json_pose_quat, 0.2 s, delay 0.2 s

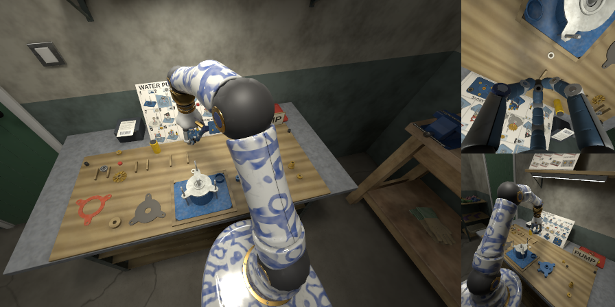R 543 143 187, 2 0 -100, -1 100 0, 11, tips 0 -14 147, 12 8 147, -10 5 146. Base. Camera 14 131 704, 62 -17 -77, -26 -97 0
{"arm": {"position": [0.543, 0.143, 0.187], "rotation": [0.012, -0.006, 1.000, 0.002], "gripper": 0.011, "thumb": [0.000, -0.014, 0.147], "index": [0.012, 0.008, 0.147], "middle": [-0.010, 0.005, 0.146]}, "base": [0.000, 0.000, 0.000]}

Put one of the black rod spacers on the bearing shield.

{"arm": {"position": [0.462, 0.153, 0.206], "rotation": [0.007, -0.002, 1.000, -0.001], "gripper": 0.000, "thumb": [0.000, -0.005, 0.142], "index": [0.001, -0.001, 0.141], "middle": [-0.001, 0.000, 0.141]}}
